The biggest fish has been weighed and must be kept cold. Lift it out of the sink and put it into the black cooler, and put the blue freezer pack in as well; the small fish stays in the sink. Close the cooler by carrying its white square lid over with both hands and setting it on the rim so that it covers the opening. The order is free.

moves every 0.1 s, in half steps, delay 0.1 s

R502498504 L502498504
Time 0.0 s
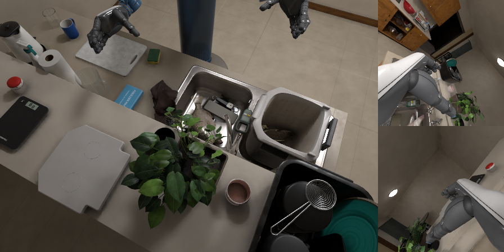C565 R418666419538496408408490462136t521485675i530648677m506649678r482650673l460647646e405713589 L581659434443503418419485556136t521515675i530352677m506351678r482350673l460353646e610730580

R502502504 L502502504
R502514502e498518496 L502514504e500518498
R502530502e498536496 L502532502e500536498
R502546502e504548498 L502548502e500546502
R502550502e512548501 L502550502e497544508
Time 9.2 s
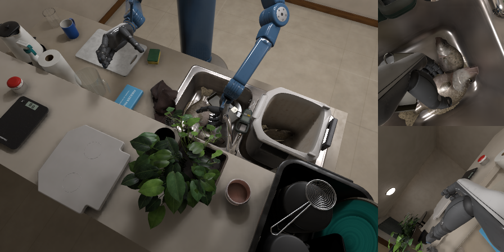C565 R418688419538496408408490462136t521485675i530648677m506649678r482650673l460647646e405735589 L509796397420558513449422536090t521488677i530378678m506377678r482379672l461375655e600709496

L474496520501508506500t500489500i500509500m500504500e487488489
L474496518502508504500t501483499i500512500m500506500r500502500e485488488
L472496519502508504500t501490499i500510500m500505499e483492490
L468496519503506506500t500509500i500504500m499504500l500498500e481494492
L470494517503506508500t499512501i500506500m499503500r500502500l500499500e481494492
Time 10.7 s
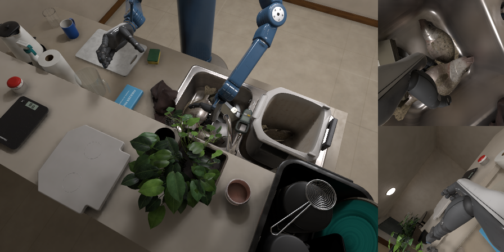C565 R418688419538496408408490462136t521485675i530648677m506649678r482650673l460647646e405735589 L497796405417550526462416539080t521483677i530379678m506384678r482383673l461380655e595707493

Li499511499
Li499511499
hold
Li500510500
Lt500499500i500507500m499500500r500501500l500499500
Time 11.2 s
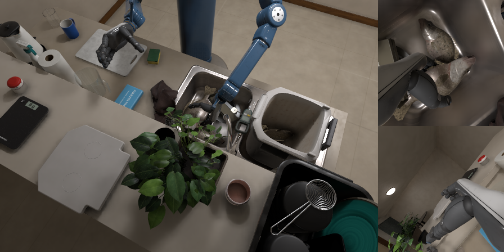C565 R418688419538496408408490462136t521485675i530648677m506649678r482650673l460647646e405735589 L497796405417549526462416539078t521483677i529383678m506385678r482383673l461381655e595707493

L489490507t500498500i500503500r500504500
L483484508502500502500t500493500i500505500m500502500r500506500e487490491
L479478510504502504500t501483498i500510499m500504499e483486488
L479476508504502504500t501475497i500516499m501508499r500502500e481488488
L481482506504502502500t501478496i500518499l500501500
L486488503504502502500t501483496i500517498m500508498
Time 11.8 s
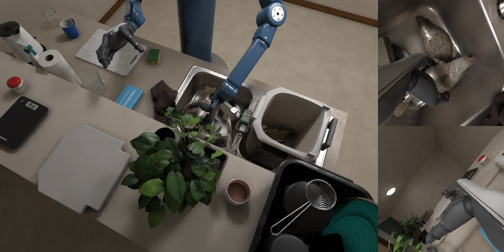C565 R418688419538496408408490462136t521484675i530648677m506649678r482650673l460647646e405735589 L494794406416547528464414537059t522465675i529384678m506387678r482389673l461379655e594705492

L492492499506500503500t501495499i500511499m500504499
L496496498t501491498i500513498m500505499l500501500
L496496498504500500500
L496498496504500500500t502481494i500522496m500515498r500503500
L496498496504500500500r500506500l500501500
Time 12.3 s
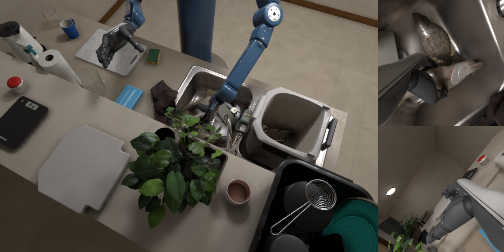C565 R418688419538496408408490462136t521484675i530648677m506649678r482650673l460647646e405735589 L493794405416544530466412534043t522455673i530391678m506391677r482389673l461381655e589704491

L496498496502498500500t503480494m500514498r500509500
L496496496502498500500i499519497r500509499
Lt505478493r500504499l499501500
Lr500504499l500501500
hold
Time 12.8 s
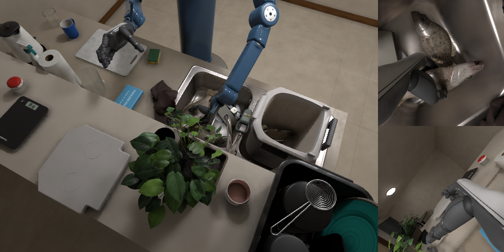C565 R418688419538496408408490462136t521484675i530648677m506649678r482650673l460647646e405735589 L493795404415543531466411531041t520457674i529395678m505395678r482394673l461382655e585704490

hold
L496482500
L498468500t507476492l500501500
L504452498502502498500
L516444500506502499500
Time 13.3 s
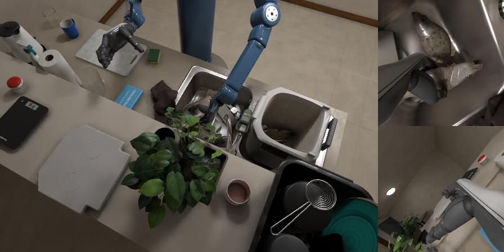C565 R418688419538496408408490462136t521485675i530648677m506649678r482650673l460647646e405735589 L492793405415543531466411530041t521457674i529395678m505395678r482395673l461383655e587704490

L526440503510504499500e514462477
L536442506514506499500e515454473
L540436504514506499500t502478493i500520496l500501500e511456473
L542438506514506497500
L537434508512508497500
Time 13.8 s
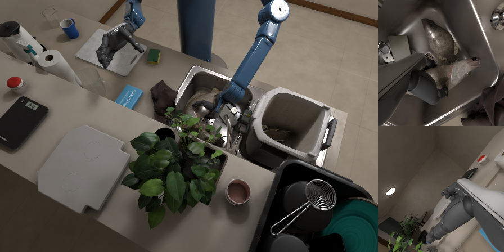C565 R418688419538496408408490462136t521485675i530648677m506649678r482650673l460647646e405735589 L500780406417541537465409522040t525456674i529393678m505395678r482396672l461384655e594696486

L537432510512508499500
L537428508510506499500t500478493l500501500
L537424508506506499500
L535418510
L535414510500504500500e547464495
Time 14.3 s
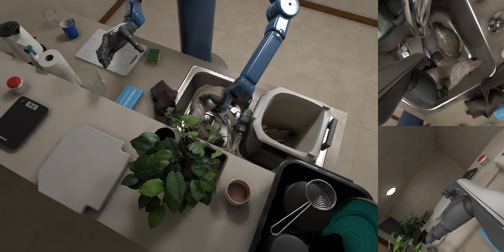C565 R418688419538496408408490462136t521484675i530648677m506649678r482650673l460647646e405735589 L509764408419539544464408516040t524456674i529393678m505395678r482396672l461385655e602689484

L533410509498504502500e547460495
L531410509496504502500e545462496
L527422509e534468497
L521440508498502500500
L514462505
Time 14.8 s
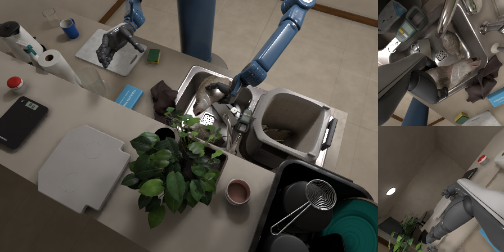C565 R418688419538496408408490462136t521484675i530648677m506649678r482650673l460647646e405735589 L517745410420541544464409519040t524456674i529394678m505395678r482396672l461385655e617681485

Lt499478492m501511497l500501500
hold
hold
hold
hold
L504492504
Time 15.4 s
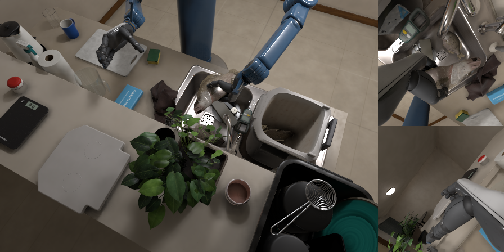C565 R418688419538496408408490462136t521484675i530648677m506649678r482650673l460647646e405735589 L518742410420540545464409519040t523456674i529393678m506395678r482396672l461386655e619679485

L504492504
L504492504
hold
hold
L512470503496508498500
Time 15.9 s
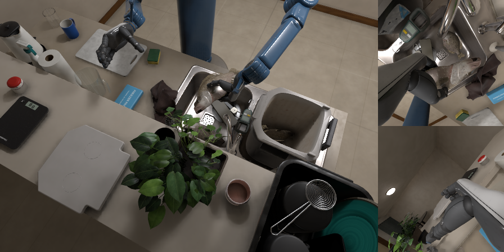C565 R418688419538496408408490462136t521484675i530648677m506649678r482650673l460647646e405735589 L518742410420540545465409520040t523456674i529393678m506395678r482396672l461386655e619679485

L520442506495516493500
L529414507491522489500
L533404509489528487500e502434482
L537398508489530489500t498478492r501502500l500501500e500426480
L538400506491532489500e492426479
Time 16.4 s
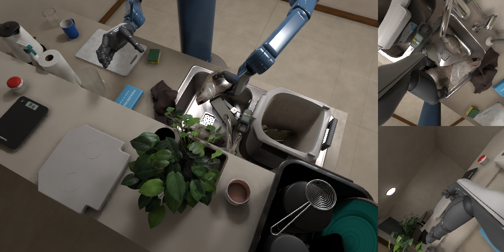C565 R418688419538496408408490462136t521484675i530648677m506649678r482650673l460647646e405735589 L525726412432549554462413532040t523456674i529394678m506395678r482396672l461386655e622669483

L536414502493534489500e484434482
L534430497493536489500e474442481
L535450491495536489500e466452482
L538464486495534491500e464458482
L536476483495534491500
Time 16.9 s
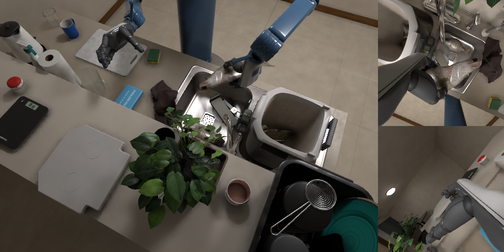C565 R418688419538496408408490462136t521484675i530648677m506649678r482650673l460647646e405735589 L535709411456558568467419548040t521456674i529394678m506395678r483395673l461387655e619653479

L534480483495536491500t501478492l499501500
L532482485495536491500
L532482485495534491500
L534482485495534491500
L534480485495534491500l501501500
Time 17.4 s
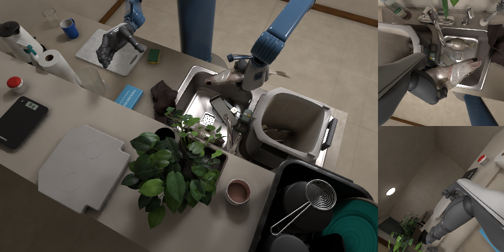C565 R418688419538496408408490462136t521484675i530648677m506649678r482650673l460647646e405735589 L545706406482563576478422559040t521456674i529394678m506395678r483396673l460388655e611646475

L531482487495534491500
L531480487493534491500
L531480487493534491500
L531482487495534491500t502478492m501512496l499500500
L531482487495534491500e474478495
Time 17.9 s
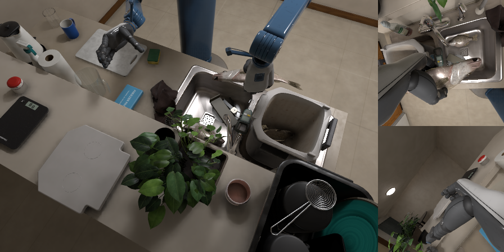C565 R418688419538496408408490462136t521485675i530648677m506649678r482650673l460647646e405735589 L555702402511566575493426567040t521456674i529394678m506395678r483396673l461388655e605640474

L536482485495534491500e482476498
L538482484493534491500
L542482480493534493500
L551484475493536491500t501478493l501502500
L558486468491536491500
